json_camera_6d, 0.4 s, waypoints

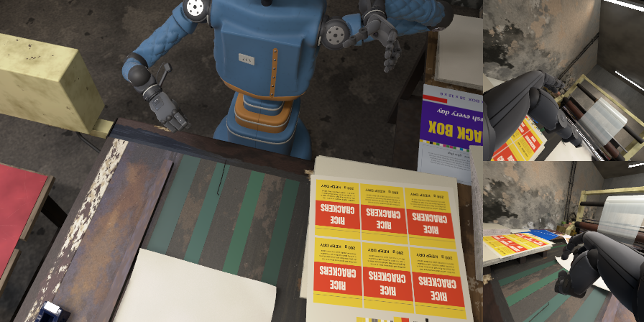R -172 -114 1354, 63 57 53, 19 55 -82, 11, tips 17 27 107, 26 66 109, 6 44 75, -13 40 67. L 321 -281 1068, -65 69 -34, -74 -44 51, 96, tips 17 13 122, 29 -106 124, 6 -107 125, -18 -107 121. Camera 1408, -1 -50 -87
{"right": {"position": [-0.172, -0.114, 1.354], "rotation": [0.753, -0.614, -0.236, 0.190, 0.546, -0.816], "gripper": 0.011, "thumb": [0.017, 0.027, 0.107], "index": [0.026, 0.066, 0.109], "middle": [0.006, 0.044, 0.075], "ring": [-0.013, 0.040, 0.067]}, "left": {"position": [0.321, -0.281, 1.068], "rotation": [-0.199, -0.577, -0.792, -0.737, -0.444, 0.509], "gripper": 0.096, "thumb": [0.017, 0.013, 0.122], "index": [0.029, -0.106, 0.124], "middle": [0.006, -0.107, 0.125], "ring": [-0.018, -0.107, 0.121]}}

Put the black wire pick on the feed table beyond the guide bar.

{"right": {"position": [-0.142, -0.064, 1.415], "rotation": [0.730, -0.678, 0.087, 0.553, 0.512, -0.658], "gripper": 0.012, "thumb": [0.017, 0.027, 0.107], "index": [0.025, 0.066, 0.109], "middle": [0.006, 0.044, 0.074], "ring": [-0.013, 0.040, 0.067]}, "left": {"position": [0.321, -0.281, 1.068], "rotation": [-0.199, -0.577, -0.792, -0.737, -0.445, 0.509], "gripper": 0.096, "thumb": [0.017, 0.013, 0.122], "index": [0.029, -0.106, 0.124], "middle": [0.006, -0.107, 0.125], "ring": [-0.018, -0.107, 0.121]}}
